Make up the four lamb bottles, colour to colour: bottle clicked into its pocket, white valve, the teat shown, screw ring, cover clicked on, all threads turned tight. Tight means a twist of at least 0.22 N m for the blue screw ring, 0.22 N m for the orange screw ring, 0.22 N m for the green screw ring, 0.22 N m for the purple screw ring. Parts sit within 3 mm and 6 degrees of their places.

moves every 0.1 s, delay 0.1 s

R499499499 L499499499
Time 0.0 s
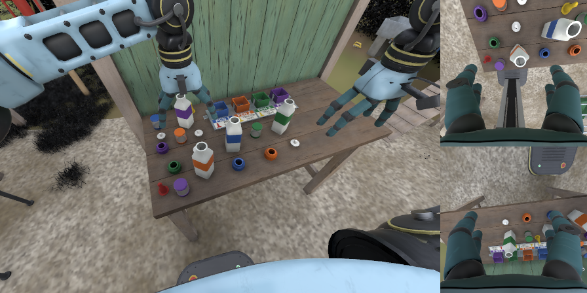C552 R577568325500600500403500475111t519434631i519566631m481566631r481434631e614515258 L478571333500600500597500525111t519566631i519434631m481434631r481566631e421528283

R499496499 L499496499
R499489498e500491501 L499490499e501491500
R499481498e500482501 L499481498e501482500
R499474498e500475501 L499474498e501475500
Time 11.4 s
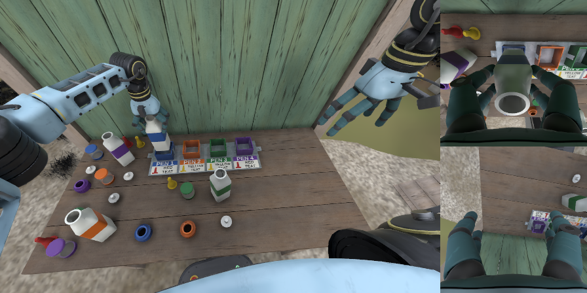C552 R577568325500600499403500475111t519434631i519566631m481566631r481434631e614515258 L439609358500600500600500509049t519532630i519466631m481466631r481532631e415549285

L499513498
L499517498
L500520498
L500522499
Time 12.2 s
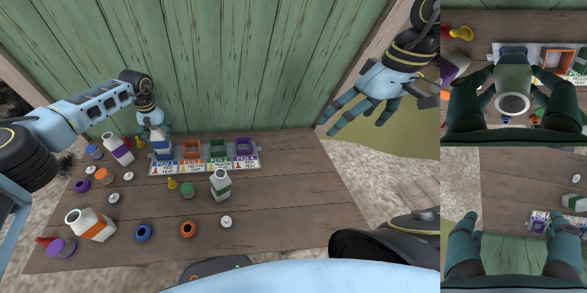C552 R577568325500600499403500475111t519434631i519566631m481566631r481434631e615515258 L439621358500600500600500509049t519532630i519466631m481466631r481532631e416555285

L499517498
L499517499500500499500
L499516499
L499511499
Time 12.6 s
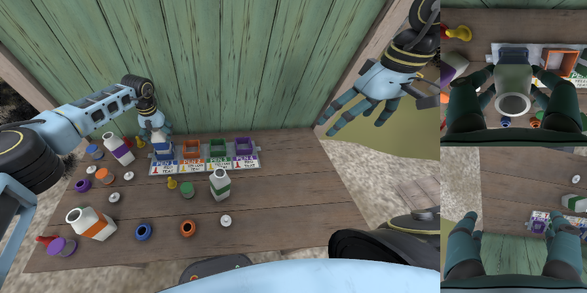C552 R577568326500600500403500475111t519434631i519566631m481566631r481434631e614515260 L438623359499600501600500509049t519532630i519466631m481467631r481532631e416557287

L499506499
L499501499
L499497499
L499497498
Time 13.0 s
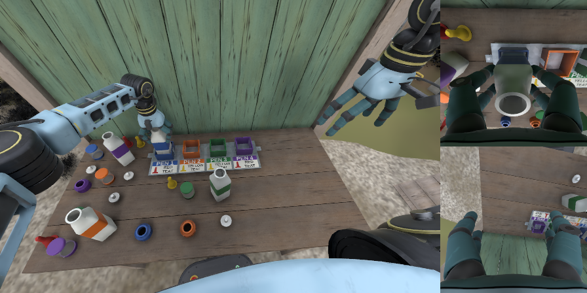C552 R577568325500600500403500475111t519434631i519566631m481566631r481434631e614515259 L439623359500600500600500509049t519532630i519466631m481467630r481532631e416556286

L499497498
hold
hold
L499498498t500489498i500519496m500519496r500482496
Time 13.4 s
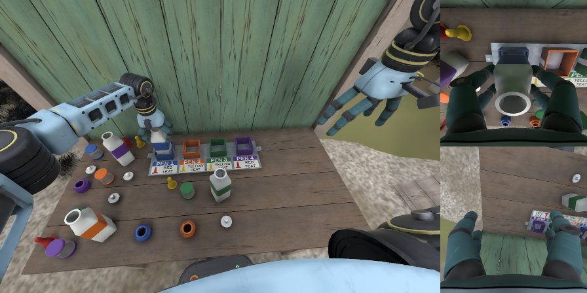C552 R577568325500600499403500475111t519434631i519566631m481566631r481434631e615514258 L439622358500600500600500509049t519532630i519466631m481467630r481532631e416556285

L499499498t500499500i500499500m500499500r500499500
Lt500502500i500498500m500498500r500502500
L499498499t500504500i500496500m500496500r500504500
L499488499t500508500i500493500m500493500r500508500
L499476499t500508500i500493500m500493500r500508500
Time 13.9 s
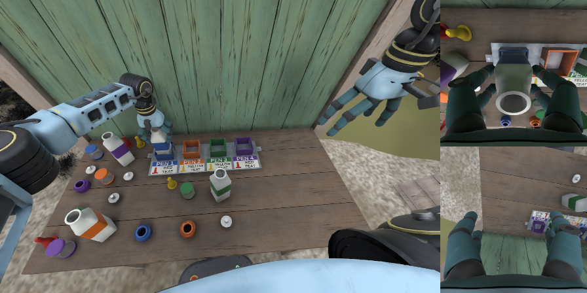C552 R577568325500600499403500475111t519434631i519566631m481566631r481434631e614515258 L439622358500600500600500509057t519536630i519463631m481463631r481536631e416556285

L500463498t500505500i500496500m500496500r500505500
L500456497
L499456495
L496462492
